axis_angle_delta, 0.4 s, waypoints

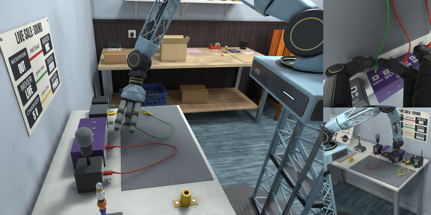R 651 -119 58, 15 43 -89, 6 89 44, 4, tips 0 -16 159, 30 95 176, 0 11 160, -30 95 176. Base. Camera 544 669 572, -4 -88 -48, -100 2 3

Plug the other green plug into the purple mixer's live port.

position: 2.1 3.5 -1.2; rotation: 0.62 0.29 0.73 22.7; gripper: 0.0; thumb: 0.0 2.1 -1.6; index: 0.0 0.0 0.0; middle: 0.0 -2.7 -1.8; ring: 0.0 0.0 0.0
base: 0.0 0.0 0.0
